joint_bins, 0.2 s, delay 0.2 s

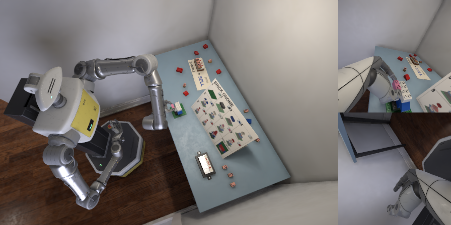R joints 6 36 -74 108 -76 33 -125, 141 90 719, -55 76 34, 21 52 -83, 26, tips 14 21 134, 16 81 135, 7 47 80, -11 44 71. L joints 108 24 -118 97 -98 101 44, 586 165 885, 72 34 -61, 44 -90 2, 15, tips 15 -29 134, 17 -71 135, 7 -49 68, -11 -46 60. Torso joints 622. Base. Camera 670 -352 1959, -8 40 -91, 99 9 -5

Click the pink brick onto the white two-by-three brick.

128 128 128 128 128 128 128 64 128 128 128 128 128 128 128 128 128 128 128 128 128 128 128 128 128 128 128 0 128 128 128 128 128 128 128 128 128 128 128 128 128 128 128 128
